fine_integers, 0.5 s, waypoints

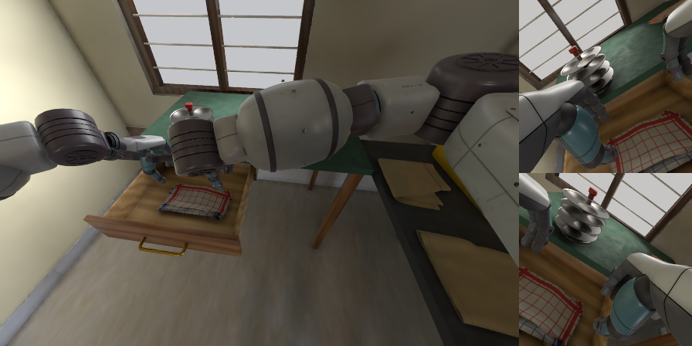R 611 171 837, 7 2 -100, 100 -1 7, 45, tips 21 26 154, 30 91 155, 6 91 155. L 620 361 834, 7 -4 -100, -100 3 -7, 48, tips 21 -24 153, 30 -92 154, 6 -92 154. Base. Head 7 46. Camera 256 11 1237, 69 8 -72, 12 -99 0
61101,17092,83697,22129,21819,991,4491,2124,2559,15360,2971,9099,15487,576,9082,15472,61979,36137,83402,-21721,22340,-1247,4763,2106,-2427,15315,2963,-9240,15410,566,-9219,15407,0,0,0,1189,8001

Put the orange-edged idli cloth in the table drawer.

67439,-460,88441,22346,21820,752,4981,2128,2288,15358,2968,9341,15484,578,9322,15472,68151,18560,88260,-21764,22524,-957,4959,2121,-2307,15315,2959,-9325,15406,570,-9307,15404,5,-2,-1,1185,8001
